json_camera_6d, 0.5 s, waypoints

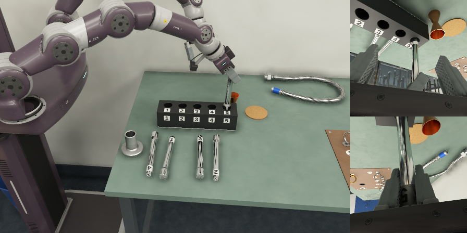R 209 -141 1144, 59 54 60, -23 -60 77, 23. L 115 -210 1216, 25 95 18, 93 -29 23, 94. Base. Camera 812, -2 -79 -62
{"right": {"position": [0.209, -0.141, 1.144], "rotation": [-0.774, 0.588, 0.235, -0.225, -0.602, 0.766], "gripper": 0.023}, "left": {"position": [0.115, -0.210, 1.216], "rotation": [-0.271, -0.112, 0.956, 0.930, -0.287, 0.230], "gripper": 0.094}, "base": [0.000, 0.000, 0.000]}

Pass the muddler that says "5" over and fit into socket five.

{"right": {"position": [0.209, -0.131, 1.151], "rotation": [-0.774, 0.588, 0.235, -0.225, -0.602, 0.766], "gripper": 0.000}, "left": {"position": [0.115, -0.210, 1.216], "rotation": [-0.271, -0.111, 0.956, 0.930, -0.287, 0.230], "gripper": 0.094}, "base": [0.000, 0.000, 0.000]}
